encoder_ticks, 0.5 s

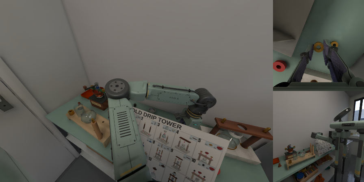R joints -50 106 87 120 -106 -89 -8, 621 -65 853, -4 7 -100, 88 47 0, 26. Torso joints 600. Base. Camera 235 39 1347, 73 36 -57, 44 -90 0
1478,3259,3036,3414,837,1032,1961,26,600,0,0,2048

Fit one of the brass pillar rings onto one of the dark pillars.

1603,3339,2949,3276,727,943,1960,14,600,0,0,2048
